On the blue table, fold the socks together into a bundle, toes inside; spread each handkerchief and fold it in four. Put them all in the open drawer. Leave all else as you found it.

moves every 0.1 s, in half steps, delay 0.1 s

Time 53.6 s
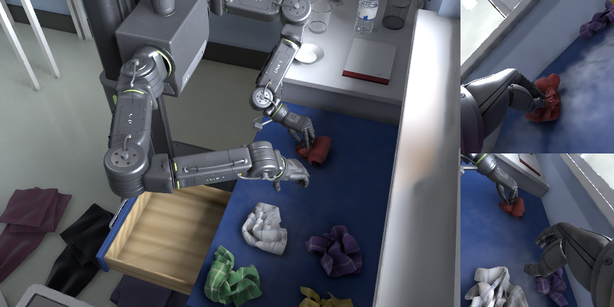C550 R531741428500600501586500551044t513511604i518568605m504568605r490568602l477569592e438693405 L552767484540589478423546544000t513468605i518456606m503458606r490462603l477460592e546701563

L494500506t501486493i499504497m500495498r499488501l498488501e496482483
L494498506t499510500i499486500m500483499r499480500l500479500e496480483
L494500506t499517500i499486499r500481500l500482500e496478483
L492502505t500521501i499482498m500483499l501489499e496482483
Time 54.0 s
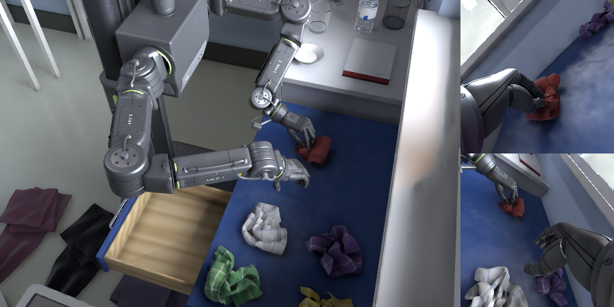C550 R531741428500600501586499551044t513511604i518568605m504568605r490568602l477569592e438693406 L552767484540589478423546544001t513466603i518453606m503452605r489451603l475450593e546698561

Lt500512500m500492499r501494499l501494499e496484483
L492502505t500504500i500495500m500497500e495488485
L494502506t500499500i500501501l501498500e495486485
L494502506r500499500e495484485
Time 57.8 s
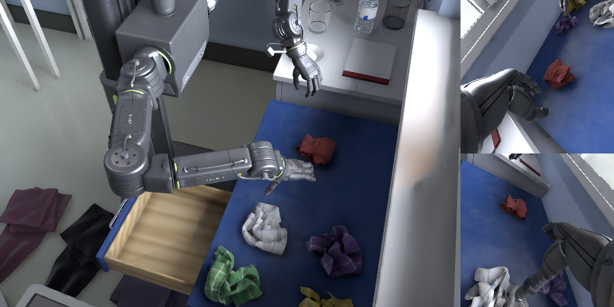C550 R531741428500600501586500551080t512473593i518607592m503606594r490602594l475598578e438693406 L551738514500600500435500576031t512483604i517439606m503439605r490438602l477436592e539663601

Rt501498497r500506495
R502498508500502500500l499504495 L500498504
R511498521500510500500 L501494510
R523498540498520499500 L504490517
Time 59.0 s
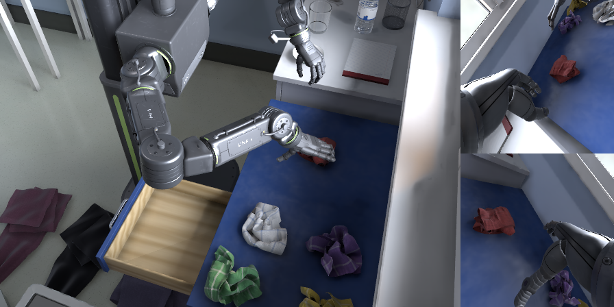C550 R546743451499600499600501510080t513469589i518610590m503610591r490611588l474605570e457690408 L554733524500600500435500576031t512483604i517439606m503439605r490438602l477436592e535665613

R541508575501548498500 L510484534e489518538
R538510572501546498500 L511486535e489522538
R534512570501546498500 L510488534
R534514568501546498500e590492560 L510488534
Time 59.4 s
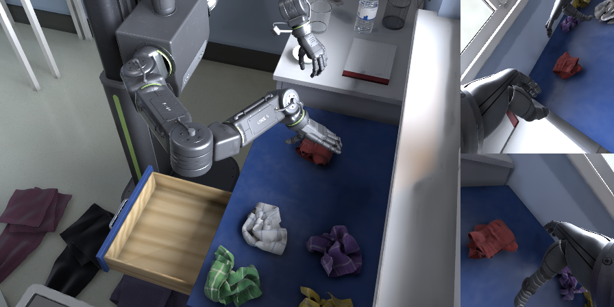C550 R553744463499600500599501483080t513469589i518610590m503610591r490611588l474605570e473688415 L556731530500600500435500576031t512483604i517439606m503439605r490438602l477436592e533667620

R532516567500546500500e593478574 L510486534
R532522567498546499500e591464584 L511486535
R532532567498546499500e589462595 L512484538
R529548563499542497500e584470601 L510486537
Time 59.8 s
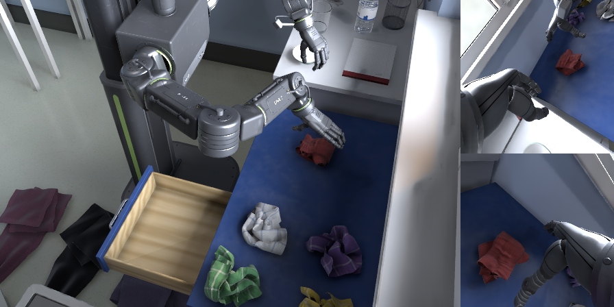C550 R558748474499600500591501458080t513469589i518610590m503610591r490611588l474605570e488685426 L558728535500600499435500576031t512483604i517439606m503439605r490438602l477436592e530669626

R523574547499530497500e570484592 L509488531
R513592529e551506569 L505490522
R504590512e534524544 L502492513
R500570504
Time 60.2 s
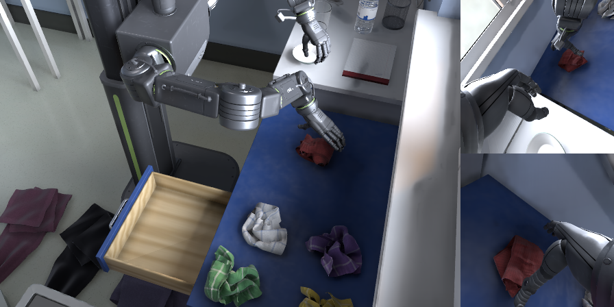C550 R562760482500600499583500444080t513469589i518610590m503610591r490611588l474605570e500682440 L560727540500600499435500576031t512483604i517439606m503439605r490438602l477436592e526671630

R497540501
R497518501 L498498499
hold
hold
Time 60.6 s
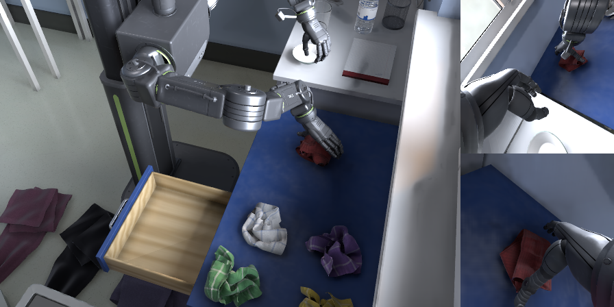C550 R562767483500600499583500444080t513469589i518610590m503610591r490611588l474605570e502686443 L560726541500600499435500576031t512483604i517439606m503439605r490438602l477436592e526672631

R498498499
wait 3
L495498497
hold
hold
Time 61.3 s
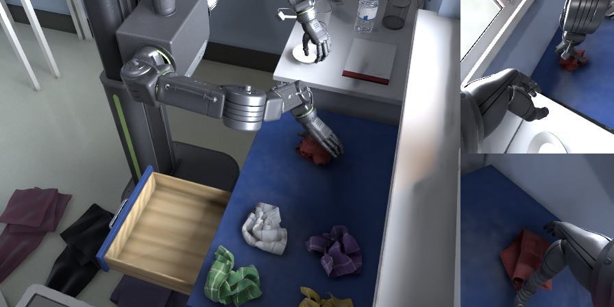C550 R562767483500600499583500444080t513469589i518610590m503610591r490611588l474605570e503686443 L560726541500600500435500576031t512483604i517439606m503439605r490438602l477436592e526671631

hold
R498504499
R497510498
R495518497
R495522497502500501500
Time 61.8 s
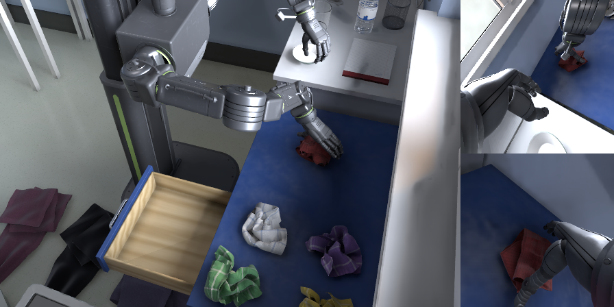C550 R562768482500600499583500444080t513469589i518610590m503610591r490611588l474605570e503686443 L559726540500600500435500576031t512483604i517439606m503439605r490438602l477436592e526671631

R495522497
R495518497
hold
R497504498
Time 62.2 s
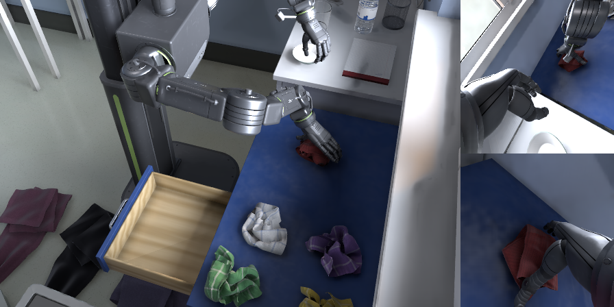C550 R562771482499600500583500444080t513469589i518610590m503610591r490611588l474605570e503689443 L559726540500600500435500576031t512483604i517439606m503439605r490438602l477436592e526671631

hold
hold
hold
Rt500505505i500493505m500495505r500495505l502495506
Rt500510509i500488509m500489509r500489509l502491510
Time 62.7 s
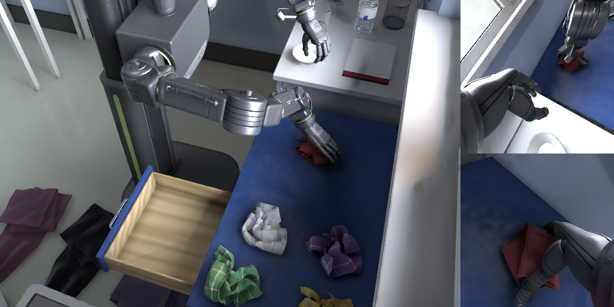C550 R562772482500600500583500444080t513469589i518610590m503610591r490611588l474605570e503689443 L559726540500600500435500576031t512483604i517439606m503439605r490438602l477436592e526671631

Rt500511509i500487509m500488509r500489509l502490510
Rt500509506i500488508m500487508r500487508l501489509
Ri500488507m500487507r500487507l501489508
Rt500503502i500489506m500488505r500488505l500490507
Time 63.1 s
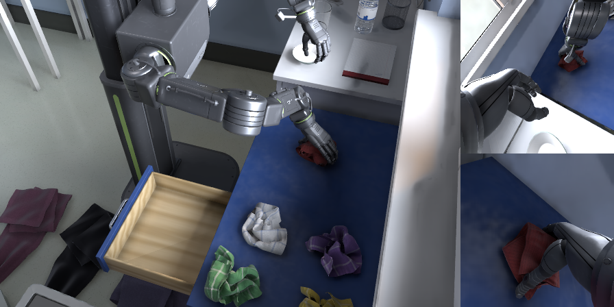C550 R562772482500600500583500444080t513480598i518596600m504597601r490597598l476593582e503689443 L559726540500600500435500576031t512483604i517439606m503439605r490438602l477436592e526671631

Rt500505503i500488504m500488503r500489503l500491506
Rt500506503i500489502m500489501r500490501l500493504
Rt500508503i500490500m500488500r500488500l501493503
Rt500511503i500489500m500488500r500488500l501491503
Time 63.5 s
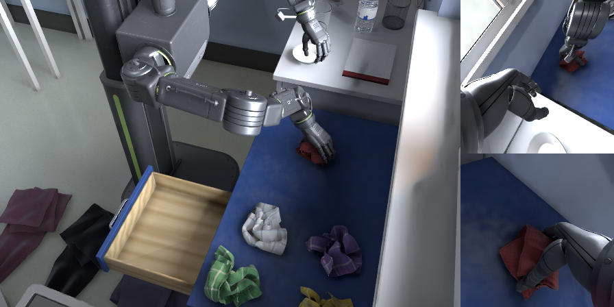C550 R562772482500600500583500444080t513486602i518581606m504582605r490583602l476582589e503689443 L559726540500600500435500576031t512483604i517439606m503439605r490438602l477436592e526671631

Rt500511503i500489500m500488500r500488500l500490503
Ri500488500m500489500r500489500l500491502
Rt500510501i500496500m500495500r500495500l500493501
Rt500512500i500496500m500496500r500495500
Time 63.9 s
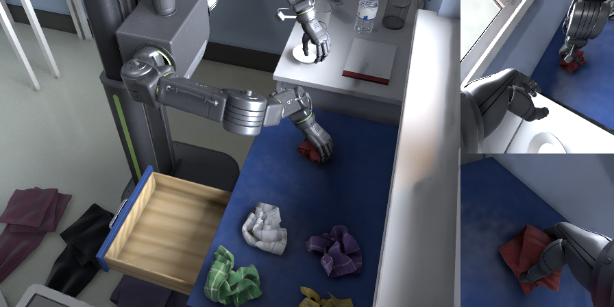C550 R562772482500600500583500444059t513496605i518568605m504568605r490569602l477571592e503689443 L559726540500600500435500576031t512483604i517439606m503439605r490438602l477436592e526671631

Rt500511500i500498500l500497500
Rt500510500
Ri500495499m500497499r500497500l500497500
Rt502526496i500485497m500491498r500493500l500493500
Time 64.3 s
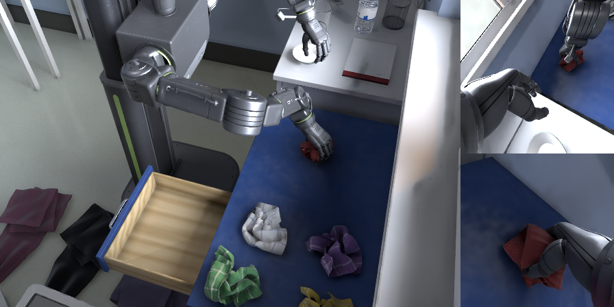C550 R562772482500600500583500444046t513507605i518566605m504566605r490566602l477567592e503689443 L559726540500600500435500576031t512483604i517439606m503439605r490438602l477436592e526671631

Rt504542486i499475493m500485496r500492500l500493500
Rt505544482i499474492m500484496r500491500l500492500
Rt503528487i500481494m500487497r500490500l500491500
Rt501516494i500485497m500490499r500490500l500491500
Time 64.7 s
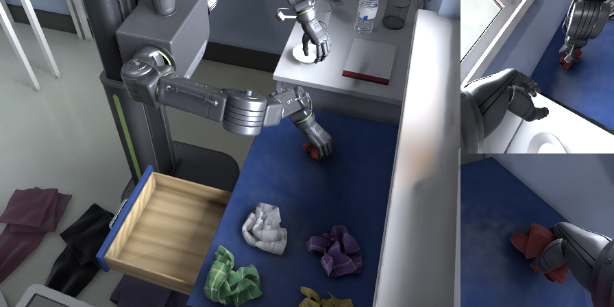C550 R562772482500600500583500444013t514528602i516554603m503555603r490558602l477559592e503689443 L559726540500600500435500576031t512483604i517439606m503439605r490438602l477436592e526671631

Rt500509497i500489498m500492500r500492500l500492499
Rt499504499i500492499m500494500r500492499l500494499
Rt499504499r500492499l500495500
Rt499503500i501494500l500496500
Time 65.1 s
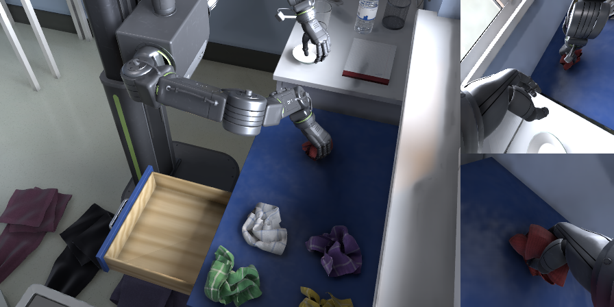C550 R562772482500600500583500444017t514523603i517552605m503552605r489550603l477550592e503689443 L559726540500600500435500576031t512483604i517439606m503439605r490438602l477436592e526671631

Rt499503500i500495500m500496500
Rt499503500i500496500m500497500
hold
Rr500496499l500498500
hold
R497496501t499505500
R497484501498500499500
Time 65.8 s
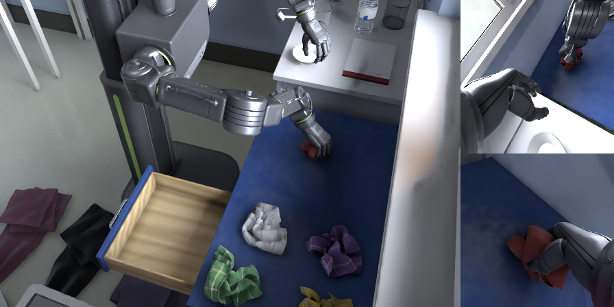C550 R562772482499600500583500444020t514518605i518551606m503550606r489546603l476545592e503689443 L559726540500600500435500576031t512483604i517439606m503439605r490438602l477436592e526671631

R498464499t499505499r501497499
R498442496499500497500t499506499m500497499r501497499e489460491
R495428490m500497500l501499500
R488424478
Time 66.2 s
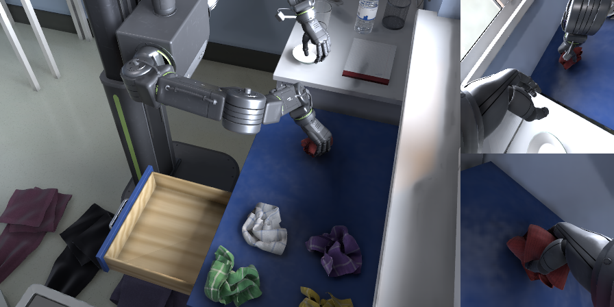C550 R562767482500600499583500444021t514517605i518551606m503550605r489545603l476545592e502686442 L560726540500600500435500576031t512483604i517439606m503439605r490438602l477436592e526671631

R482428465
R476438452
R470448442r500497499
R465460434e447472449
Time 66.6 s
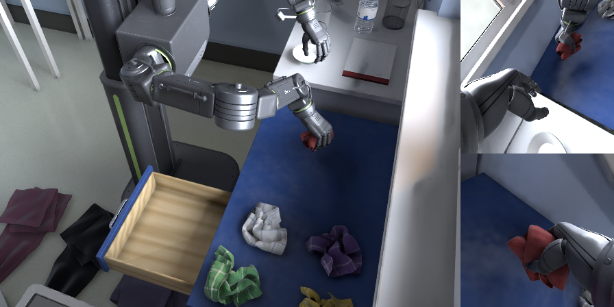C550 R559756477501600500583499444020t514517605i518551606m503549606r489545603l477544592e497679437 L559726540500600499435500576031t512483604i517439606m503439605r490438602l477436592e526671631

R464470433e444476449
R467480442
R475488456
R485494474
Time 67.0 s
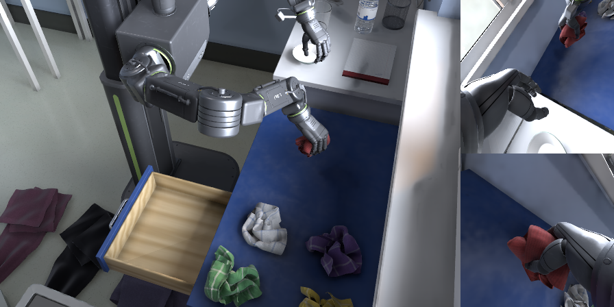C550 R554750467501600500583499444020t514517605i518551606m503549606r489544603l477544592e488674428 L559726540500600500435500576031t512483604i517439606m503439605r490438602l477436592e526671631

hold
hold
hold
hold
R490496478
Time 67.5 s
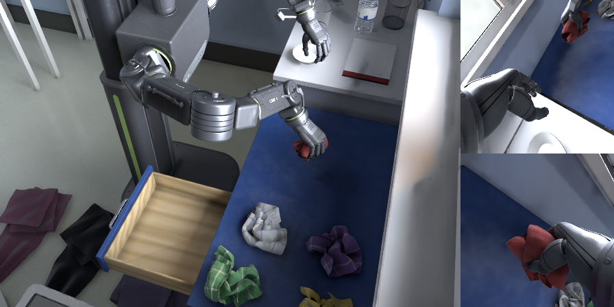C550 R552750464501600500583499444020t514517605i518551606m503549606r489544603l477544592e485674426 L559726540500600500435500576031t512483604i517439606m503439605r490438602l477436592e526671631

R480494452
R464490421500498500500e433498452
R451488400e408512436
R440488388500496500500e386524430
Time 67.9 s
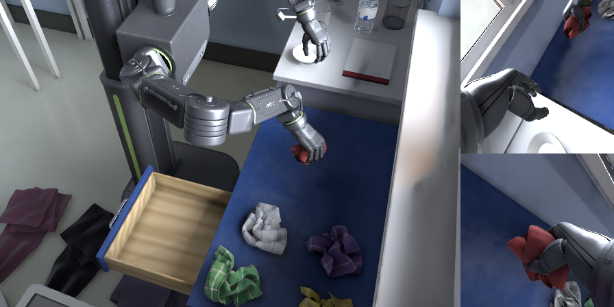C550 R550749457501600500583499444020t514517605i518551606m503549606r489544603l477544592e480674422 L559726540500600499435500576031t512483604i517439606m503439605r490438602l477436592e526671631

R432490385e374544430
R427492387499496502500e366548439
R423494389499496502500e362550450
R419496391499496502500e359554462
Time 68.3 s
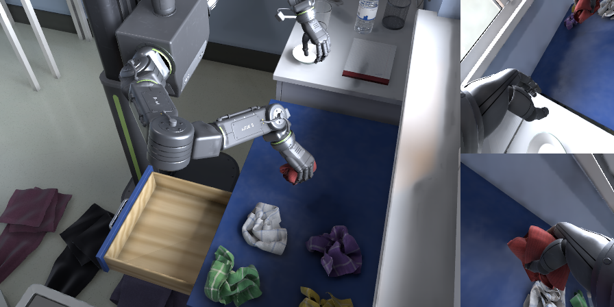C550 R540747439501600500584500445020t514517605i518551606m503549606r489544603l477544592e460680411 L559726540500600499435500576031t512483604i517439606m503439605r490438602l477436592e526671631

R415496394500496500500e358556476
R412498399500496500500
R407500403500496500500
R402502407499496502500 L499500502
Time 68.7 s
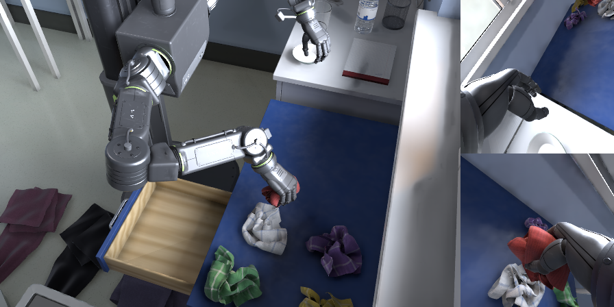C550 R526747421500600500585500448020t514517605i518551606m503549606r489544603l477544592e436689406 L559726540500600500435500576031t512483604i517439606m503439605r490438602l477436592e526671631

R398504414499496502500
R392508420499496502500
R388510426499494502500
R383512435
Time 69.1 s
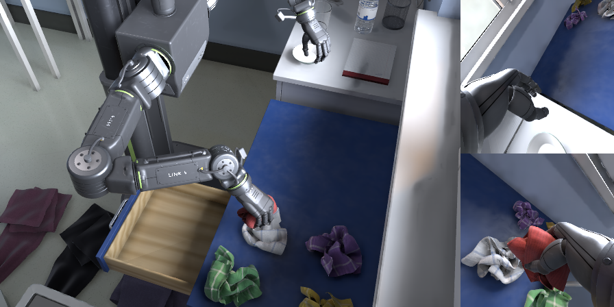C550 R510747407500600500586500450020t514517605i518551606m503549606r489544603l477544592e415698409 L559726540500600500435500576031t512483604i517439606m503439605r490438602l477436592e526672631

R378514446500494500500
R374516465500494500500e391552574
R370520486e394548585
R372526510499494502500e399546595
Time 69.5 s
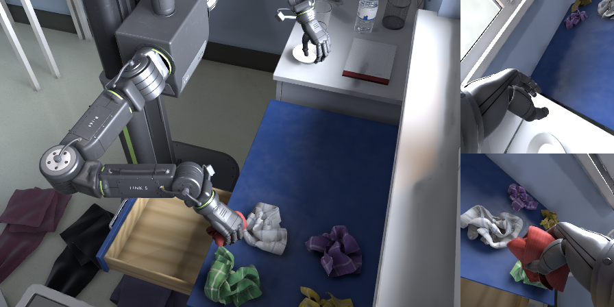C550 R490750397500600500588500452020t514517605i518551606m503549606r489544603l477544592e395707419 L559726540500600500435500576031t512483604i517439606m503439605r490438602l477436592e526672631

R374534528499494502500e404532603
R380542539499494502500e409524610
R382548543500494500500e415498612
R385556542e426460600
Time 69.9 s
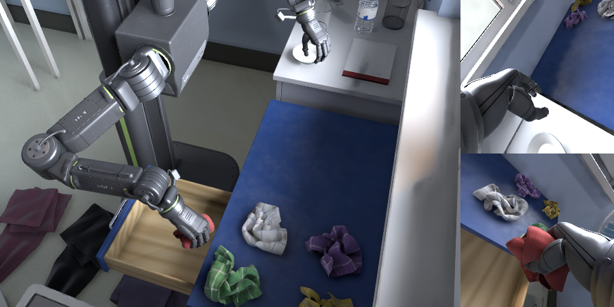C550 R470755399500600500589500455020t514517605i518551606m503549606r489544603l477544592e379713435 L559726540500600500435500576031t512483604i517439606m503439605r490438602l477436592e526671631

R388560541502494501500e435424587
R390566541e453398565
R395572541500494500500e467390546
R401578542500494500500e487390520
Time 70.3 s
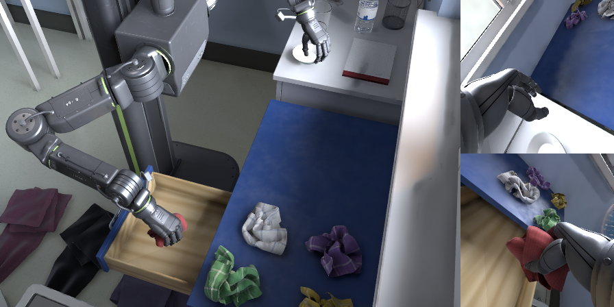C550 R452765406500600500591500458020t514517605i518551606m503549606r489544603l477544592e367705451 L559726540500600500435500576031t512483604i517439606m503439605r490438602l477436592e526671631

R407586544500494500500e505398491
R424598540e522432460
R439606535499498502500e523482455
R461596525e511522471
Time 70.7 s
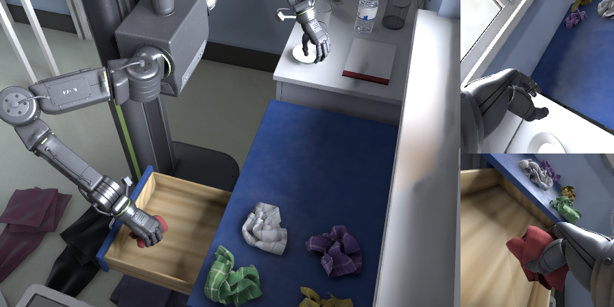C550 R436779413500600500592500461020t514517605i518551606m503549606r489544603l477544592e367688452 L559726540500600500435500576031t512483604i517439606m503439605r490438602l477436592e526671631

R478576517e504544486
R489546510500498500500e498536499
R497522505
hold
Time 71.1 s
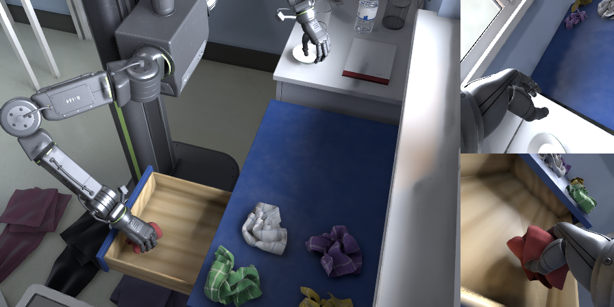C550 R431793417500600500592500461020t514517605i518551606m503549606r489544603l477544592e368693448 L559726540500600500435500576031t512483604i517439606m503439605r490438602l477436592e526671631

hold
hold
hold
hold
hold
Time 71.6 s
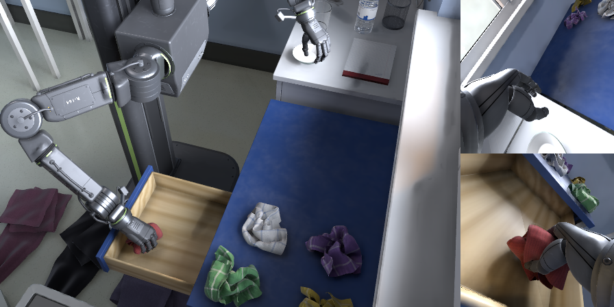C550 R431794417500600500592500462020t514517605i518551606m503549606r489544603l477544592e368694449 L559726540500600500435500576031t512483604i517439606m503439605r490438602l477436592e526671631

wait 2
R500500500
R500504500
R500508500
R500510500
R502512501
R502512501
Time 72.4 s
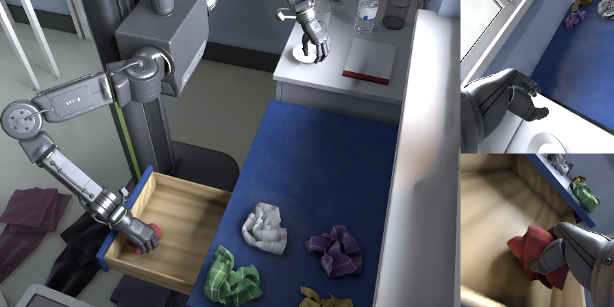C550 R431795417500600500592500462020t514517605i518551606m503549606r489544603l477544592e368695449 L559726540500600500435500576031t512483604i517439606m503439605r490438602l477436592e526671631

R500514500502500501500
R500514500
R500512500
R500510500
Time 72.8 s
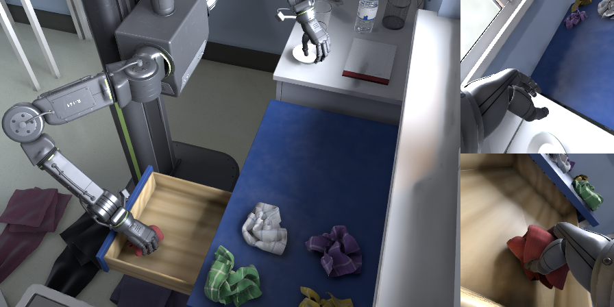C550 R432798417500600500592500462020t514517605i518551606m503549606r489544603l477544592e368698448 L559726540500600500435500576031t512483604i517439606m503439605r490438602l477436592e526671631

hold
hold
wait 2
R500500500t498503500i499500500m500502500r500502501l498503501
R503500499t498487500i500519501m500521501r499522503l495522502
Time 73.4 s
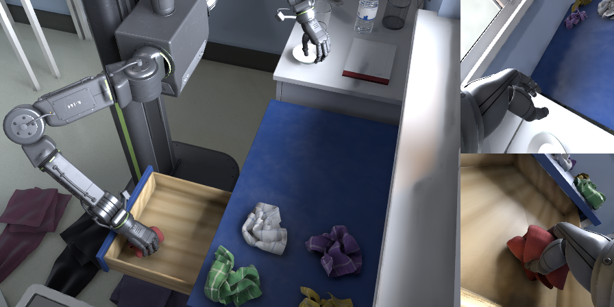C550 R432799417500600500592501462020t514517605i518551606m503549606r489544603l477544592e368699448 L559726540500600500435500576031t512483604i517439606m503439605r490438602l477436592e526671631

Rt497470496i500538497m500539498r498542499l497545493
Rt498467493i500545491m500545492r500550492l500548486
Rt498472490i500533490m501531492r502535491l504532486
Rt500485493m500518493l503514491
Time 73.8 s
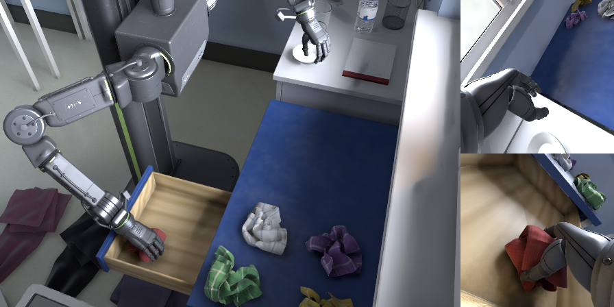C550 R432799416500600500592501462078t512492603i518584605m503583605r487581604l473583588e368699448 L559726540500600500435500576031t512483604i517439606m503439605r490438602l477436592e526671631

Rt501494497m500507497r502508496l502505495
hold
hold
hold
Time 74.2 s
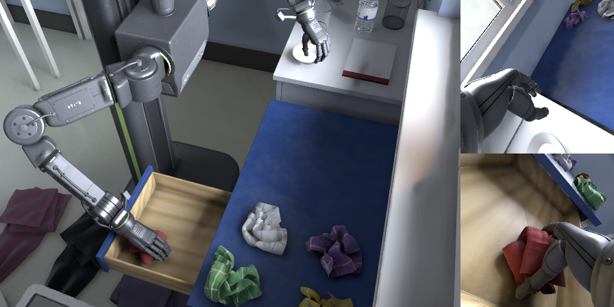C550 R432799416500600500592501462080t512478597i518600597m503600599r490600596l477596580e368699448 L559726540500600500435500576031t512483604i517439606m503439605r490438602l477436592e526671631

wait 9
R500482500
R500462500
R500436500
R500418496
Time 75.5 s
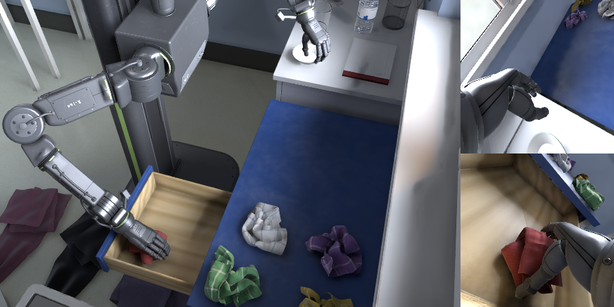C550 R432797416500600500592501462080t512478597i518601597m503601599r490601595l477596580e368697448 L559726540500600500435500576031t512483604i517439606m503439605r490438602l477436592e526671631

R504408490
R508406484500498500500e578346431
R515410472500494500500e611342416
R522420464501492498500e624360421
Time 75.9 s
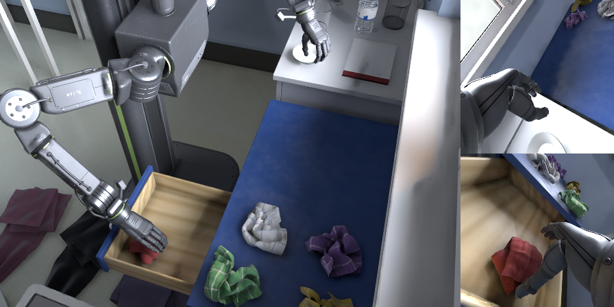C550 R432782414499600500592501462080t512478597i518601597m503601599r490601595l477596580e372679444 L559726540500600500435500576031t512483604i517439606m503439605r490438602l477436592e526671631

R524436465502490497500e606400443
R521454470e576436465
R513472482e545466481
hold
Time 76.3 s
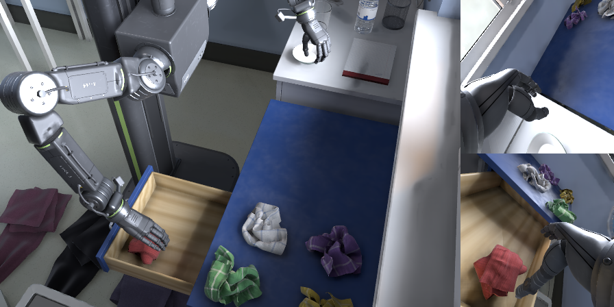C550 R435771409500600500594501466080t512478597i518601597m503601598r490601595l477596580e390659433 L560726540500600500435500576031t512483604i517439606m503439605r490438602l477436592e526671631

R501494498498498499500
hold
hold
hold
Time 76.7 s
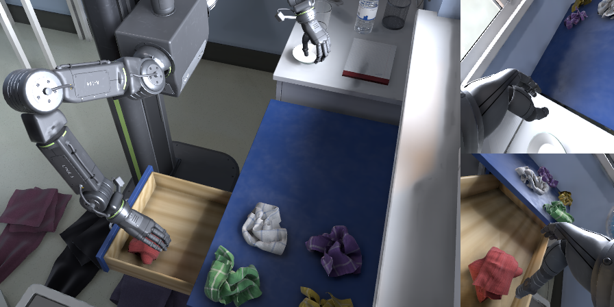C550 R436769407500600500594500467080t512478597i518601597m503601598r490601595l477596580e393657432 L559726540500600500435500576031t512483604i517439606m503439605r490438602l477436592e526671631

Ri500499501
Rt500502502i501497503m501499501r499493503l499501499
Rt501506504i501493505m501495504r499463503l500484508
Rt500509506i502490506m502491506r501438482l503453505
Rt502509505i501491505m502490506r502442461l506439482
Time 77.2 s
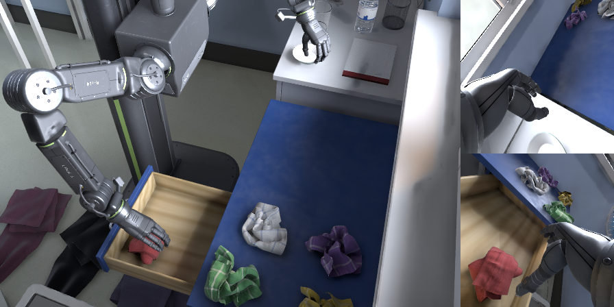C550 R436769407500600500595500467080t513481599i519597601m504598601r489580600l477588585e393658432 L559726540500600500435500576031t512483604i517439606m503439605r490438602l477436592e526671631

Rt500506503r502468461l505454463
Rr501492477l503481465
Rm500499500l500497484
Rl501500497
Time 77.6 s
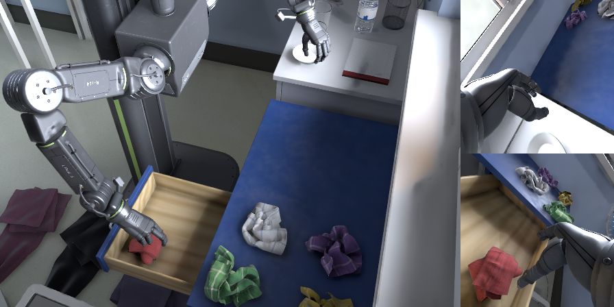C550 R436769407500600500595500467080t513489603i520589604m506590606r491534560l482532553e393658432 L559726540500600500435500576031t512483604i517439606m503439605r490438602l477436592e526671631

R507494497500498500500t499506501i500492501m500494500r501500496l501500498
R520484491500492500500t500511501i500486501m500489500
R540468480500484500500t500511501i500486501m500488500r500500497
R560454471500476500500t500513500i500489500m500488500
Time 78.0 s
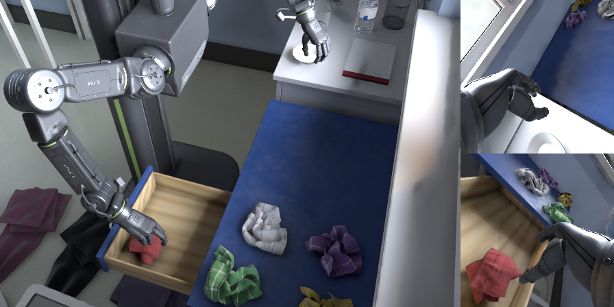C550 R438768406500600500595500470071t513497604i519579605m506582605r492534556l483532550e394657431 L559726540500600500435500576031t512483604i517439606m503439605r490438602l477436592e526671631

R575448466500470500500t500512500i500489500m500488500
R583448464500468500500t500513500i500490500m500488500
R586454464500466500500t500507500i500498500m500497500
R586462464501464498500t501522497i500491499m500490498r500500498l500500498
